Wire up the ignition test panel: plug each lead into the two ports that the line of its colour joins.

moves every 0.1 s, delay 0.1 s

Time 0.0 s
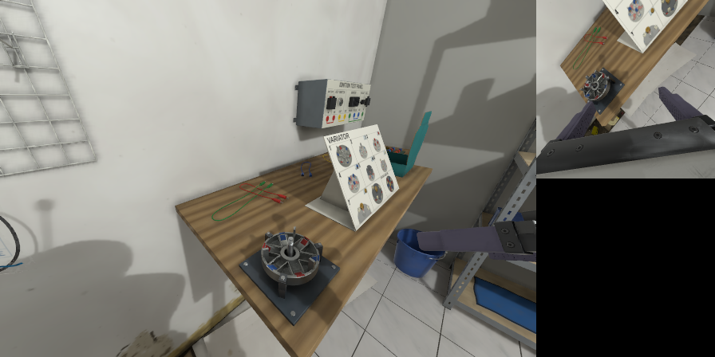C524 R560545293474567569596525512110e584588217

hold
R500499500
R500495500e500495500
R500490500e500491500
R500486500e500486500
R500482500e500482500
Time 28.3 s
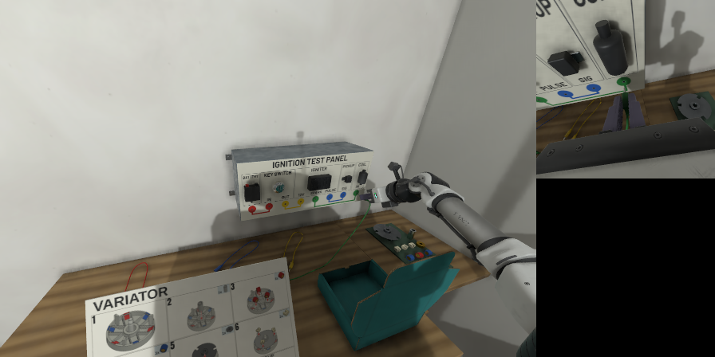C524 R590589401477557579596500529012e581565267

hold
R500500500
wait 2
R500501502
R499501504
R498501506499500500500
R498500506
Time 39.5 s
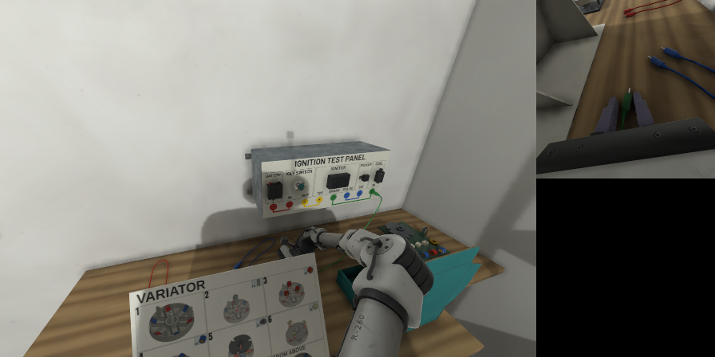C524 R497657362425557466459500591028e557573309

hold
hold
hold
hold
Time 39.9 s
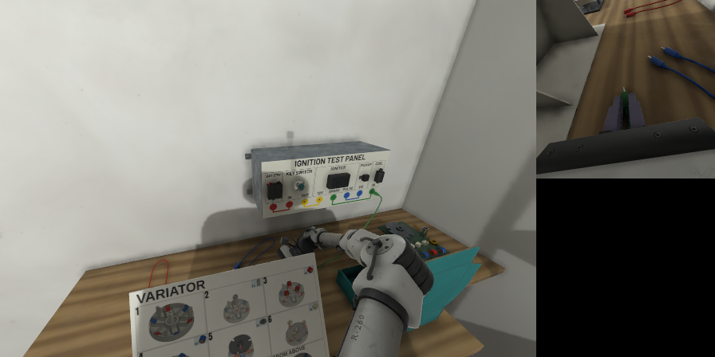C524 R497657362425557466458500591012e557573309

hold
R499506500500500499510
R499506500500500499508
hold
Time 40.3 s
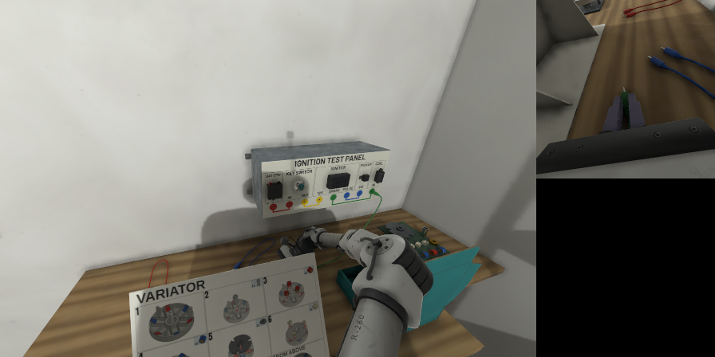C524 R498657361425556465458501591018e557573309

hold
R499505503
R501501504e502501498
R504499505e504502496
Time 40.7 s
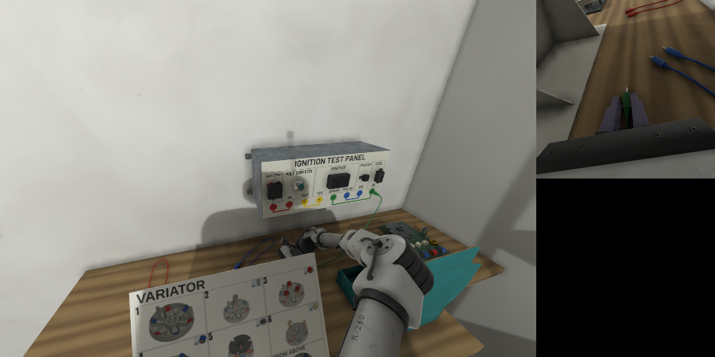C524 R498657361425557465458501591019e558573308

R507498506e505505496
R508500503e505507497
R505505501e505510497
R502507501e503510499
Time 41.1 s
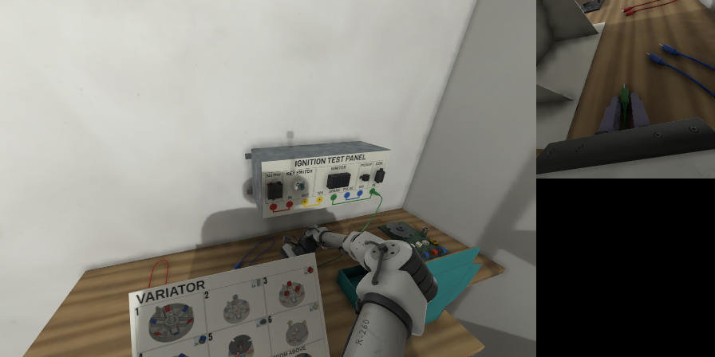C524 R500657363426557466458500591020e559575307

R500507500
R500507500500500499481
hold
hold
hold
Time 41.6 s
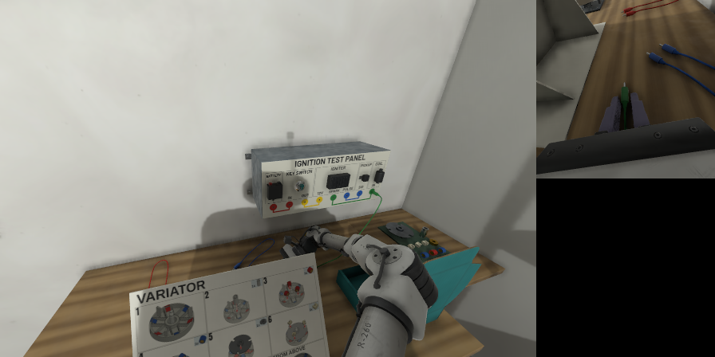C524 R500657363425556466458500591019e560578307

hold
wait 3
R500507500500500498510
R500507500500500498509
hold
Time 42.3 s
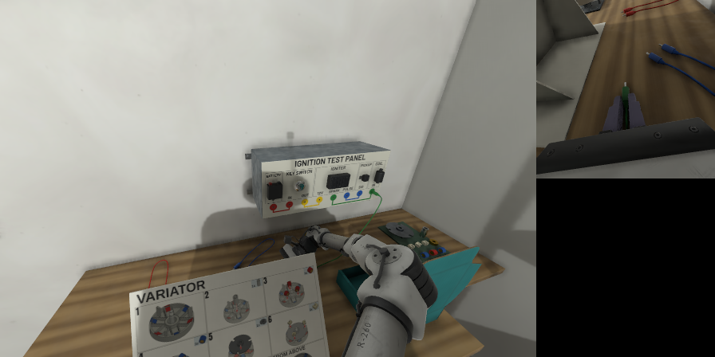C524 R500657363425557465458500591011e560578307

hold
R499507502501501499500
hold
R498505502
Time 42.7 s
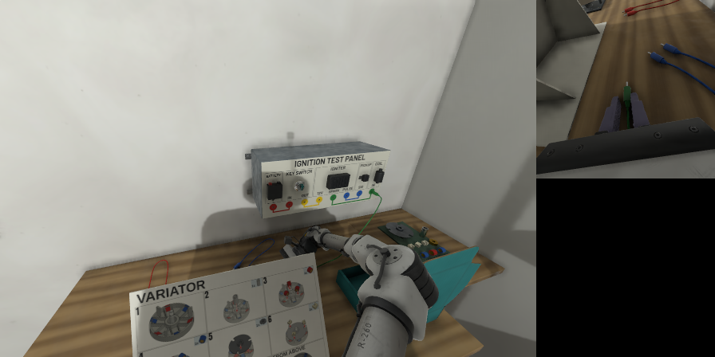C524 R501657363425556465458500591019e560578307

R497501502
R495499501e503500497
R493499499e504503497
R494501497e504503496
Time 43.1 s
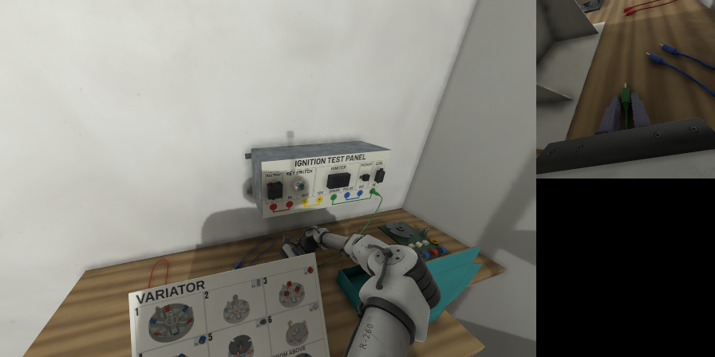C524 R499656362425557466458500591020e561578305

R497505498e502504498
R499507500
hold
R500507500500500499480
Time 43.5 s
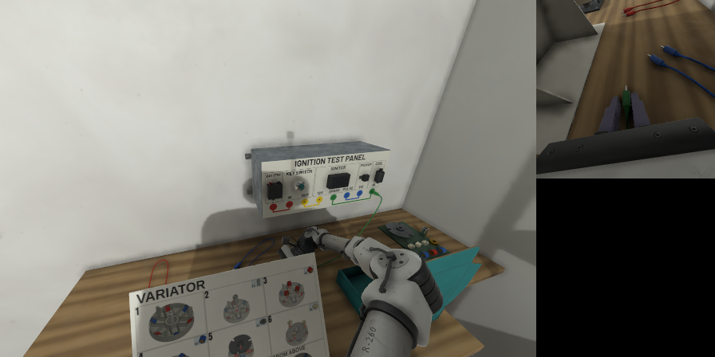C524 R498657362425557466459500591020e562579306

hold
hold
hold
hold
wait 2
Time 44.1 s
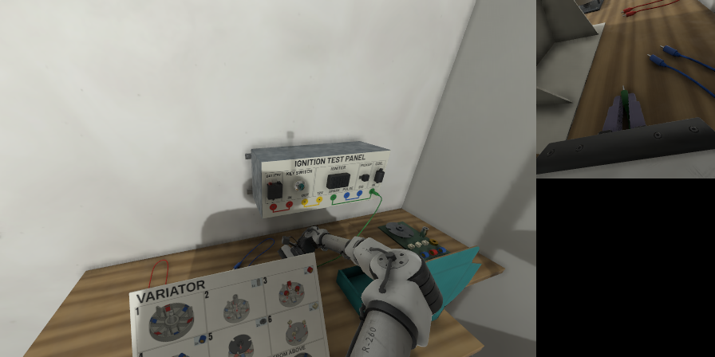C524 R499657362425557466459500591012e562579306

hold
Re502506499
Re508520494
Re512530490
R499508499
hold
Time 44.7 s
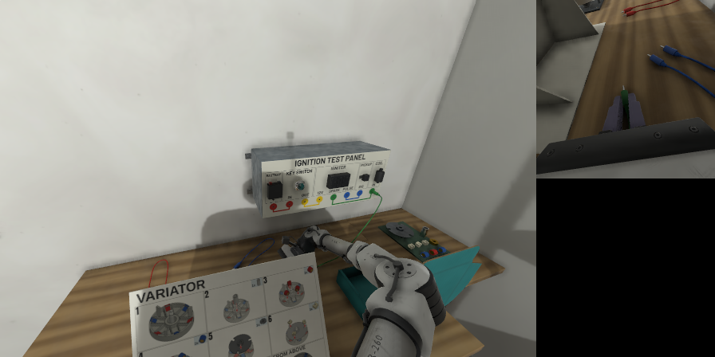C524 R499656362425557466458500591012e564585303

Re508545487
Re509561482
R501501502500500500500
hold
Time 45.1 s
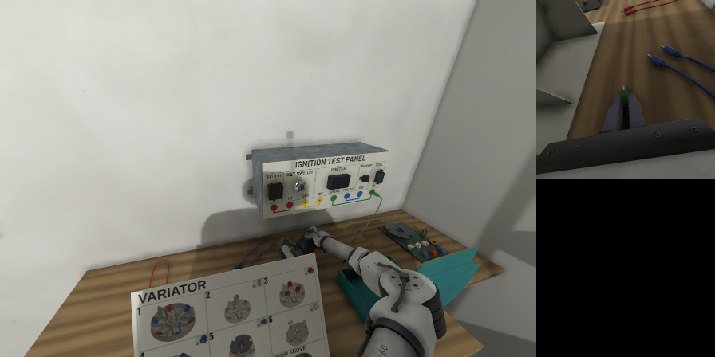C524 R499657363426558466458500591012e566589303

R501501501
hold
hold
R500501501500500500500
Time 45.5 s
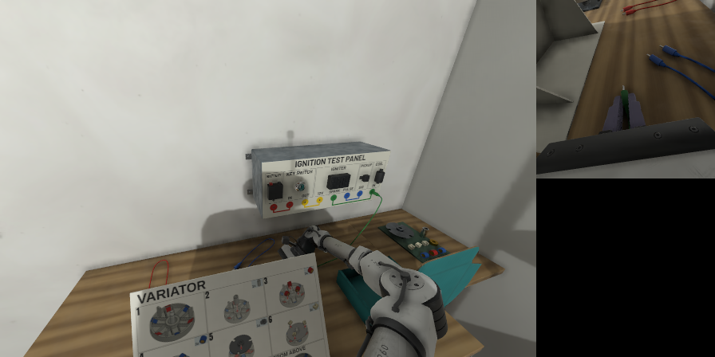C524 R499657363426558466458499591012e566588302

Re499496502
hold
hold
hold
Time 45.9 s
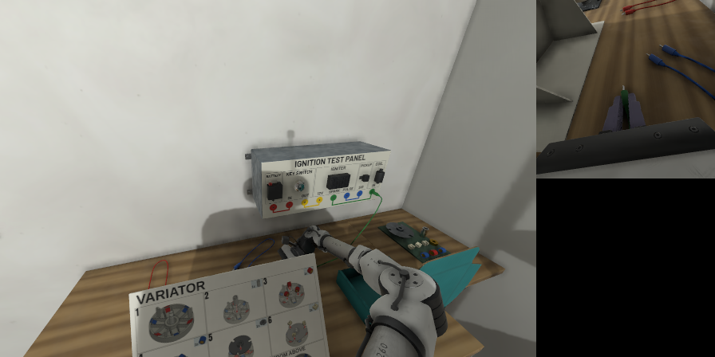C524 R499657363426558466458499591012e566587302

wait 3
R500500500
hold
Re490475510
Re483463516
Re481463515
R500500500e482473513
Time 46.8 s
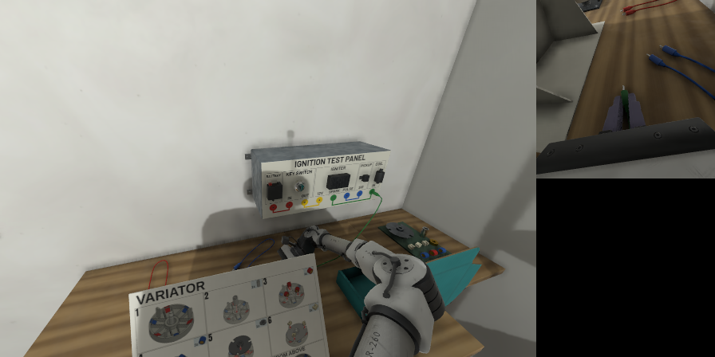C524 R499657362426558466458500591012e560576306

R500499501e480474513
Re478476513
Re479480512
hold
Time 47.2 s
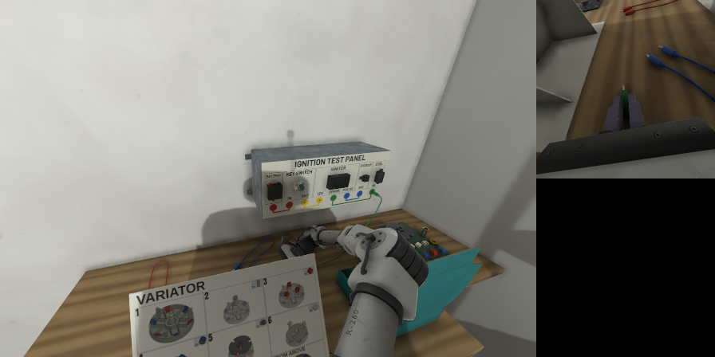C524 R499657362426558466458500591012e554569310

hold
R500500500
hold
hold
R500494498
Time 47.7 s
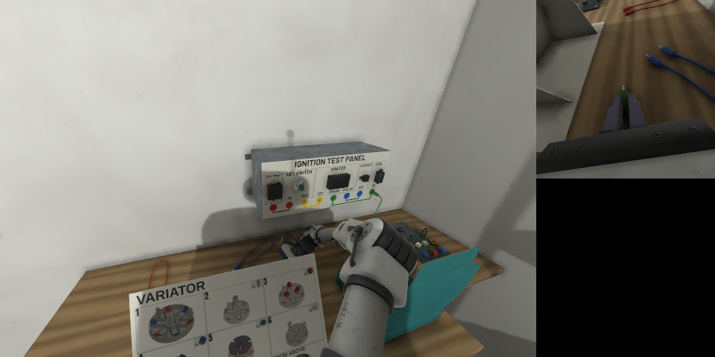C524 R499657363426558466458500591012e551566312

R501486496500502501500e510493489
R502474494500503501500e519490480
R503468493500504501500e522489476
R502471494500503501500e519492479
